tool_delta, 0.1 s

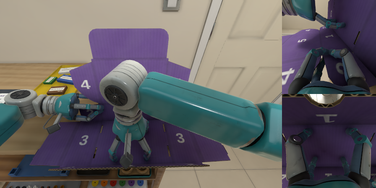R -28 335 173, 0 100 0, -72 -1 69, 104, tips 0 -59 123, 60 0 123, 0 58 123, -58 0 123. L -135 288 271, 97 20 13, -4 66 -75, 1, tips 0 8 121, 8 0 121, 0 -7 122, -6 0 123. Base. Head 0 40. Camera 350, 0 64 76, 100 0 0

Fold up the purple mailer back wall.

R498499508501500501499t500501500i496500501m500500500r499500500 L498505500499498504499t500477482i466499468m500535465r536500464 B500500500
